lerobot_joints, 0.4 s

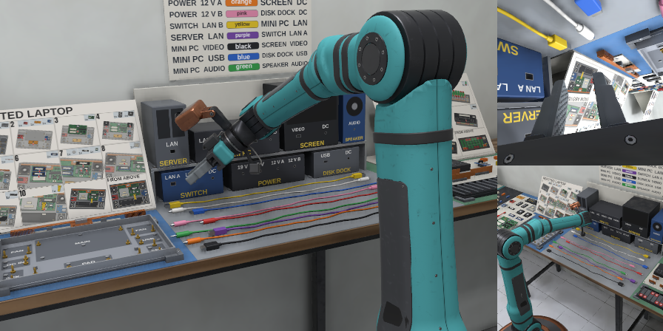R joints 5 1 110 56 57 -96, 732 101 89, 39 67 -63, -88 46 -6, 28. Camera -426 499 415, 88 -42 -24, -44 -90 -4
{"j1.pos": 4.7, "j2.pos": 0.9, "j3.pos": 109.8, "j4.pos": 55.9, "j5.pos": 57.4, "j6.pos": -95.8, "grip.pos": 26}

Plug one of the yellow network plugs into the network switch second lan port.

{"j1.pos": 4.2, "j2.pos": 9.2, "j3.pos": 104.3, "j4.pos": 56.8, "j5.pos": 64.5, "j6.pos": -106.4, "grip.pos": 26}
